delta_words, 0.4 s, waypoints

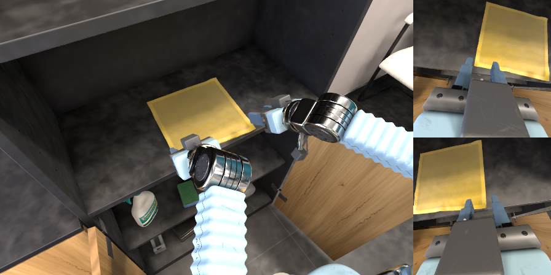R 141 515 461, -39 67 64, 86 1 51, 40. L -55 516 350, -35 67 65, 87 -2 49, 40. Camera 1437, 0 80 60, 100 0 0

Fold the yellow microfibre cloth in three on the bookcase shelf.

R left 8 down 47 away 19 tipaway 9 tipleft 8 L left 28 down 46 away 20 tipaway 11 cw 6 tipleft 4
